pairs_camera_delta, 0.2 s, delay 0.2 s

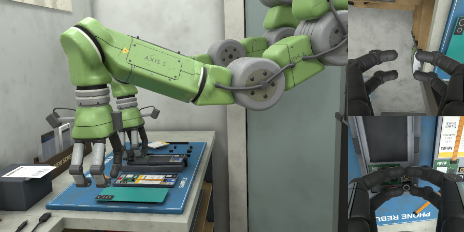R -107 125 1005, 16 98 6, -19 9 -98, 0, tips 18 -8 130, 18 6 130, -18 13 130, -18 -12 131. L -135 125 651, 5 98 19, 17 -20 97, 25, tips 18 21 130, 18 -20 131, -18 -20 130, -18 21 131. Base. Camera 349, -5 -98 -19

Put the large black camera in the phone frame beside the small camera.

R: position x=+0 y=+3 z=+1 grip=+1 thumb thumb_x=+0 thumb_y=+1 thumb_z=+0 index index_x=+0 index_y=-2 index_z=-1 middle middle_x=+0 middle_y=-4 middle_z=-2 ring ring_x=+0 ring_y=+4 ring_z=-2 | L: position x=+0 y=+0 z=+0 grip=-1 thumb thumb_x=+0 thumb_y=-1 thumb_z=+0 index index_x=+0 index_y=+0 index_z=+0 middle middle_x=+0 middle_y=+0 middle_z=+0 ring ring_x=+0 ring_y=+0 ring_z=+0 | base forward=+0 left=+0 turn_left=+0.0
